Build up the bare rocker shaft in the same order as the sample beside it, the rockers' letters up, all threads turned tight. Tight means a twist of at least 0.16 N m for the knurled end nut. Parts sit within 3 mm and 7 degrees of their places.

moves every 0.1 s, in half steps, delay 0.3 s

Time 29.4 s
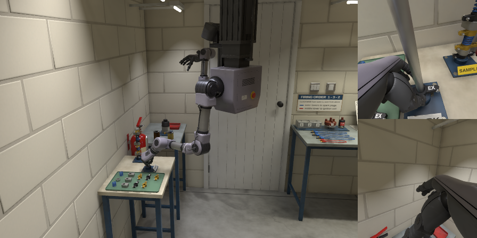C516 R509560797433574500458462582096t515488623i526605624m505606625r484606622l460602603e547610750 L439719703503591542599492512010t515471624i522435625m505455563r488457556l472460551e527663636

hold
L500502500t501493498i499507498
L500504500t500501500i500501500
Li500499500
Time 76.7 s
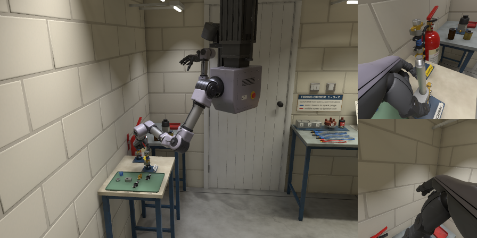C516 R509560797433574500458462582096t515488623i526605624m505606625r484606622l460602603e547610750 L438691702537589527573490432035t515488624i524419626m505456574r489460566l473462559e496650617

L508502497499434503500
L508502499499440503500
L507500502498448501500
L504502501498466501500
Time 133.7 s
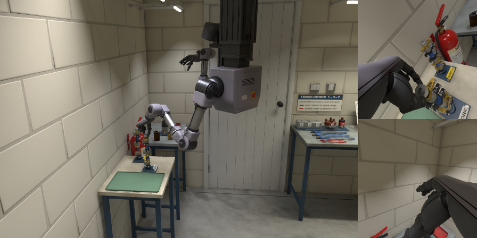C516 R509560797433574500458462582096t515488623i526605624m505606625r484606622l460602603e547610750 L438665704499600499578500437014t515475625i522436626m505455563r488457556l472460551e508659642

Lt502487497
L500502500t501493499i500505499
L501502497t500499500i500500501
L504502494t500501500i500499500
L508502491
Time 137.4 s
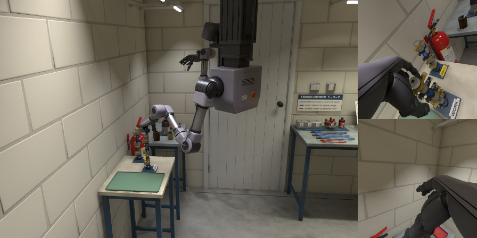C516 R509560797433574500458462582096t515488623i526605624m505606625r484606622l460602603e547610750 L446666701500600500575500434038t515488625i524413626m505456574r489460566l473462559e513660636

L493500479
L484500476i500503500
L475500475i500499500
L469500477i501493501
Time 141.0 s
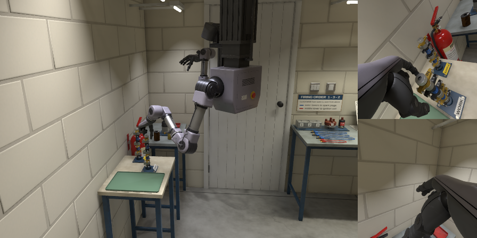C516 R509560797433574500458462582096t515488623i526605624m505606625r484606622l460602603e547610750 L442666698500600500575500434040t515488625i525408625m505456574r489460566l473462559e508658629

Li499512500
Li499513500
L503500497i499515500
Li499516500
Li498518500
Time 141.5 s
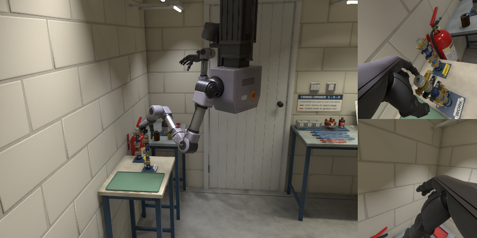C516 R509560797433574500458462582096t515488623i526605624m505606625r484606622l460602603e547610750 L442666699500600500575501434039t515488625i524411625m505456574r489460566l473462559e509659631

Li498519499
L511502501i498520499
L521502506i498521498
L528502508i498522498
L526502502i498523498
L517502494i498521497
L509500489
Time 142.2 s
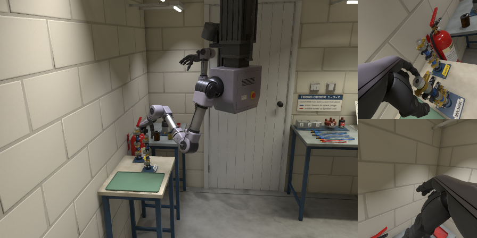C516 R509560797433574500458462582096t515488623i526605624m505606625r484606622l460602603e547610750 L443666700499600500575501434038t515488625i524413626m505456574r489460566l473462559e511659634

L503500489i500498501
L499500485i501487503
L492500482i502485503
L485500480i502485501
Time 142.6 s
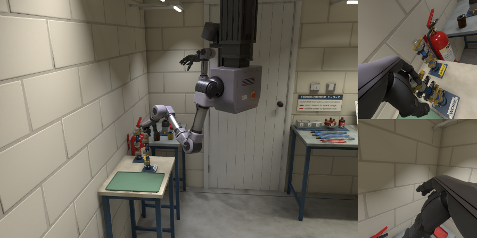C516 R509560797433574500458462582096t515488623i526605624m505606625r484606622l460602603e547610750 L448666699500600500575500434026t515488625i522436623m505456574r489460566l473462559e515660634

L476500478i502484501
L468500481i502481501
L466500488i502477501
L472502497i503474501
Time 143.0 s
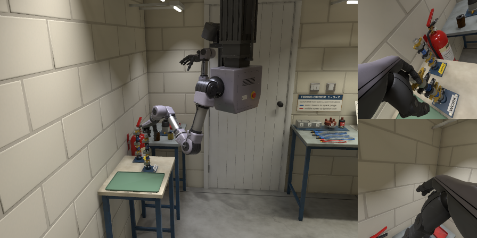C516 R509560797433574500458462582096t515488623i526605624m505606625r484606622l460602603e547610750 L448667697500600500575500433028t515488625i522432625m505456574r489460566l473462559e512659629

L481502506i503474500
L488502515i502478499
L495500516i501490498
L501500516i500505500
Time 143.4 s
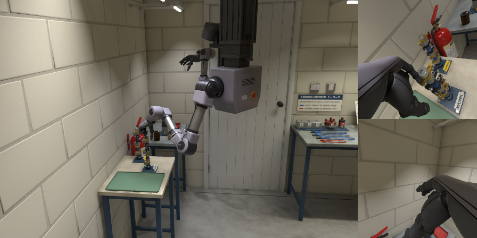C516 R509560797433574500458462582096t515488623i526605624m505606625r484606622l460602603e547610750 L441667692499600500575500434035t515488625i524419626m505456574r489460566l473462559e505656621

L508500516i499513501
L515500518i499513501
L519500519i499511501
L525502517i499512501
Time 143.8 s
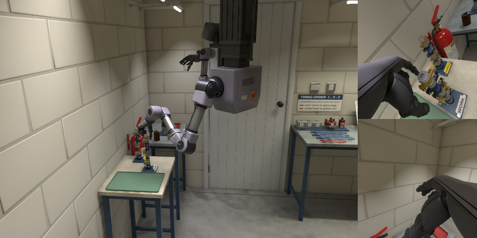C516 R509560797433574500458462582096t515488623i526605624m505606625r484606622l460602603e547610750 L441667696500600500575500434042t515488625i525405624m505456574r489460566l473462559e506657625

L525502511i499514500
L522502503i499514500
L518502498i499514499
L512502492i499513499
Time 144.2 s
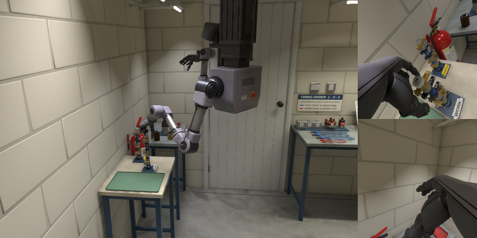C516 R509560797433574500458462582096t515488623i526605624m505606625r484606622l460602603e547610750 L444666700500600500575501434039t515488625i524411626m505456574r489460566l473462559e511659634

L504500486
L499500484i500503500
L491500480i500499500
L484500476i500497501
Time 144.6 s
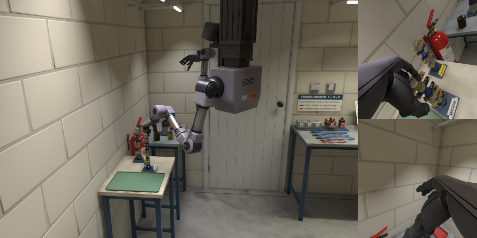C516 R509560797433574500458462582096t515488623i526605624m505606625r484606622l460602603e547610750 L448667700500600500575500434032t515488625i523425625m505456574r489460566l473462559e515661636

L477500476i501493501
L472500480i501488502
L473500488i502483502
L475500494i502481502
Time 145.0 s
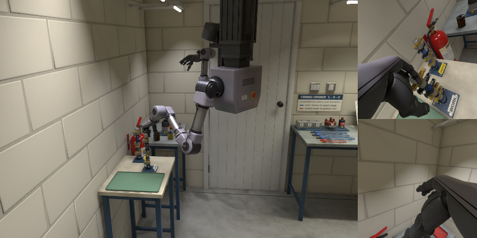C516 R509560797433574500458462582096t515488623i526605624m505606625r484606622l460602603e547610750 L447667697500600500575500433028t515488625i522432624m505456574r489460566l473462559e512659629

L480502503i502479501
L486502509i502480500
L495502516i502484499
L502500518
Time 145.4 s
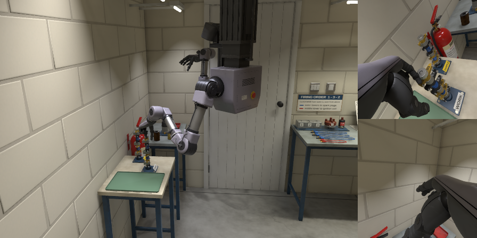C516 R509560797433574500458462582096t515488623i526605624m505606625r484606622l460602603e547610750 L442667693500600500575500434031t515488625i523427626m505456574r489460566l473462559e505656621

L507500521i500499500
L509500522i499507501
L514500523i499510501
L517500520i499510500
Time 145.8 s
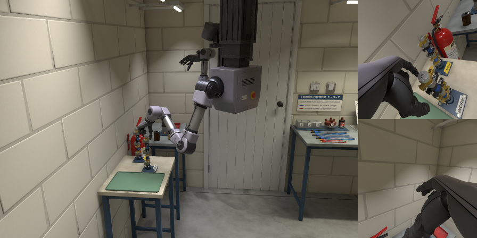C516 R509560797433574500458462582096t515488623i526605624m505606625r484606622l460602603e547610750 L441667696500600500575500434040t515488625i525408625m505456574r489460566l473462559e506657625

L522500514i499510500
L523500505i499509500
L522500497i499508500
L517502488
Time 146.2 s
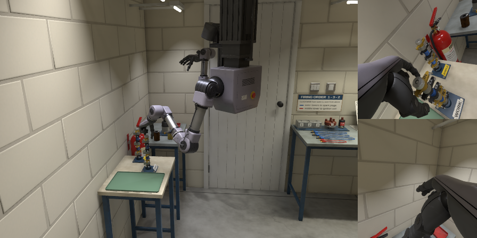C516 R509560797433574500458462582096t515488623i526605624m505606625r484606622l460602603e547610750 L443667700500600500575500434038t515488625i524413626m505456574r489460566l473462559e511659635

L511500482i500504499
L503500478
L496500474i500500499
L487500473i500498500
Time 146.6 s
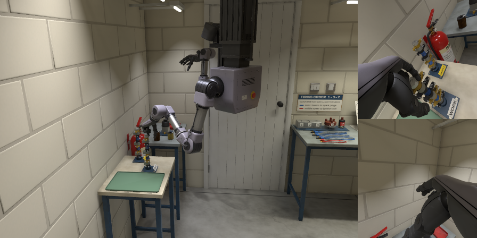C516 R509560797433574500458462582096t515488623i526605624m505606625r484606622l460602603e547610750 L448667700500600500575500434033t515488625i523422626m505456574r489460566l473462559e515661636

L478500473
L473500477i501492502
L483492480i501489502
L496480482i501488501
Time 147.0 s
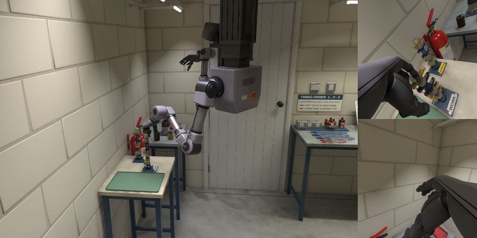C516 R509560797433574500458462582096t515488623i526605624m505606625r484606622l460602603e547610750 L448667696500600500575500433031t515488625i523427624m505456574r489460566l473462559e513659627

L500476494500484500500i501491500
L494478506500466500500i501497500
L490486520500452500500i500502500
L487492525499444498500
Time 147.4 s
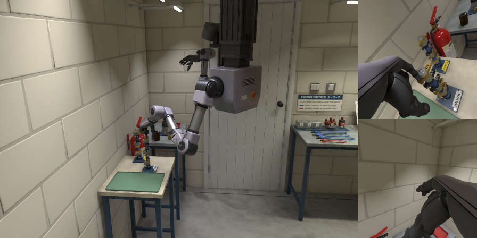C516 R509560797433574500458462582096t515488623i526605624m505606625r484606622l460602603e547610750 L445665691500600500575500434035t515488625i524419626m505456574r489460566l473462559e507655618

L488498527499440498500i500503500
L488498527498440501500
L489498525498440501500
L488498527498440501500
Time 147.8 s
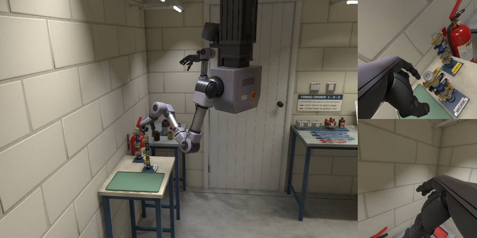C516 R509560797433574500458462582096t515488623i526605624m505606625r484606622l460602603e547610750 L443661694500600501592500460036t515488625i524418626m505456574r489460566l473462559e513660638

L489498525498446501500
L491498522498454501500
L494498513499472503500
L497500505500488500500
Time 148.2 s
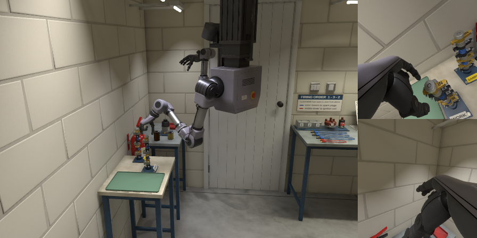C516 R509560797433574500458462582096t515488623i526605624m505606625r484606622l460602603e547610750 L441661699501600500600499503035t515488625i524419626m505456574r489460566l473462559e518659660

L500500500500498500500
hold
hold
hold
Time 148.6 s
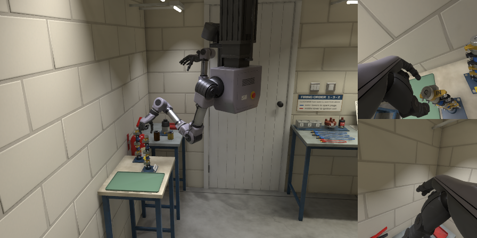C516 R509560797433574500458462582096t515488623i526605624m505606625r484606622l460602603e547610750 L440661702500600500597500526035t515488625i524419626m505456574r489460566l473462559e518656668

Lt500502500i500497500m500500502
Lt500508501i501490501m500498518
Lt500517500i502483500m500478540
Lt500520498i502483499m500455545
Lt500516498i501486498m500446532
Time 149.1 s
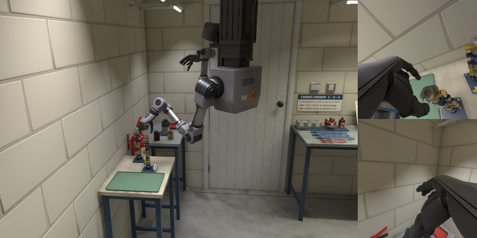C516 R509560797433574500458462582096t515488623i526605624m505606625r484606622l460602603e547610750 L439661702500600500597500525036t515489625i524417626m505457576r489460566l473462559e518656668

Li501492498
Lm500477501
hold
Lm500494499
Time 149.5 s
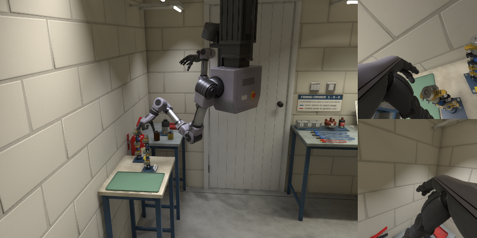C516 R509560797433574500458462582096t515488623i526605624m505606625r484606622l460602603e547610750 L439661702500600500597500525093t515511623i526396625m505409626r489460566l473462559e518656668

L500502500t500495502i500498500m500501500
L501508502t500492501i500501499m500505500
L500520506t500489501i500505500m500509500
L498524507t500488500i499509500m500510500
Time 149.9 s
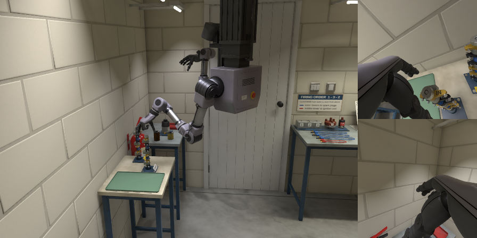C516 R509560797433574500458462582096t515488623i526605624m505606625r484606622l460602603e547610750 L439661702500600500597500525096t515512623i525399626m505394625r489460566l473462559e518656668

L498522507i499510500m500511500
L499516504i499510500m500511500
L499514504t500498498i499510500m500511500
L499512503t500495500i499511500m500511500
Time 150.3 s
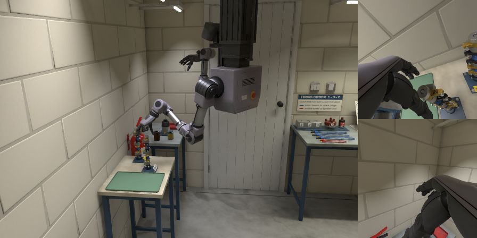C516 R509560797433574500458462582096t515488623i526605624m505606625r484606622l460602603e547610750 L439664703500600500597500525078t515498627i525405626m505404625r489460566l473462559e519657668

L499508503t500492500i499511500m500511500
L501504502t500490500i499511500m500511500
L501504502t500489500i499511500m500511500
Lt500489500i499511500m500511500
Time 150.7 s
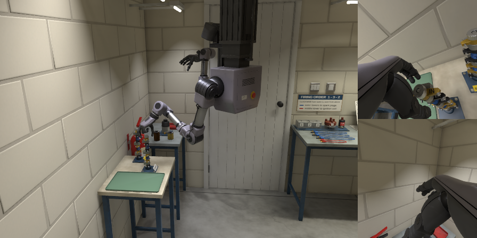C516 R509560797433574500458462582096t515488623i526605624m505606625r484606622l460602603e547610750 L439667704500600500597500525059t515493624i524419626m505418625r489460566l473462559e520657667

Lt500490500i499506500m500505500
Lt500490500i500505500m500505500
Lt500497499i500504499m500503499
Lt501488497i499509498m500509498r500499498l500500499
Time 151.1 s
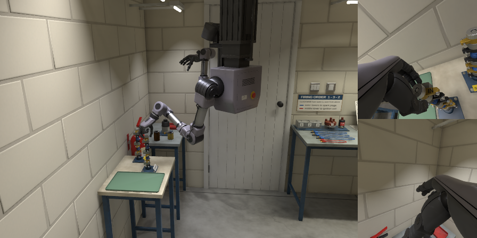C516 R509560797433574500458462582096t515488623i526605624m505606625r484606622l460602603e547610750 L439668704500600500597500525033t515480624i522432626m505432625r489460566l473462559e521657667

Lt502479493i499514496m500513495r500500497l500500497
L500500500t502476492i499516495m500514494r500500497
Lt502478493i499514496m500512495r500500497
Lt502477493i499515496m500513495r500500497l500500498
Lt503472490i499517494m500515494l500500498
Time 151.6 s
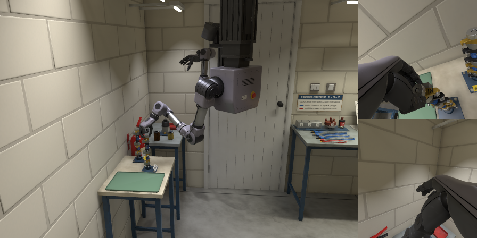C516 R509560797433574500458462582096t515488623i526605624m505606625r484606622l460602603e547610750 L439668704500600500597500525022t515473624i522436625m505436625r489460564l473462558e521657667

Lm500516493r500499497l500500498
L503500501500510500500t503471489l500499498
L506500500500526500500r500499497l500499498
L508500499500536500500r500499498l500499498
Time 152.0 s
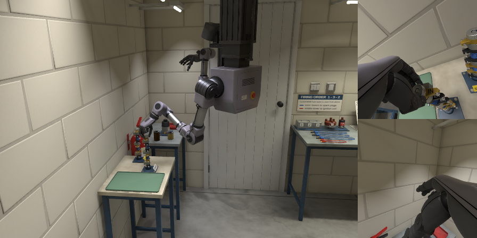C516 R509560797433574500458462582096t515488623i526605624m505606625r484606622l460602603e547610750 L439668704500600500597500525021t515473624i522437626m505437625r489460560l473462555e521657667

L511500501499538498500
L511500501499538498500t501473490i498519493r500499499l500499498
L510500499501536497500
L510500499502532499500
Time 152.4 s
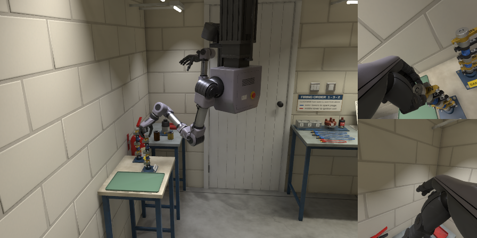C516 R509560797433574500458462582096t515488623i526605624m505606625r484606622l460602603e547610750 L439668704499600500600501507020t517472623i522436626m505436625r488458557l473461552e521658664

L508500499500524500500t498476491i498522492m500518492
L509500501499516498500
hold
hold
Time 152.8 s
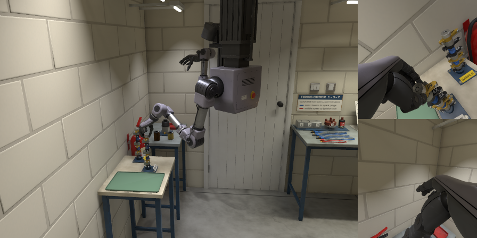C516 R509560797433574500458462582096t515488623i526605624m505606625r484606622l460602603e547610750 L440668704499600500598501482020t519470623i522434626m505436626r488457556l472460551e521660657

L509502501501518497500
L508502499501532497500
L508502497499538498500t497476491
L508502499499536498500
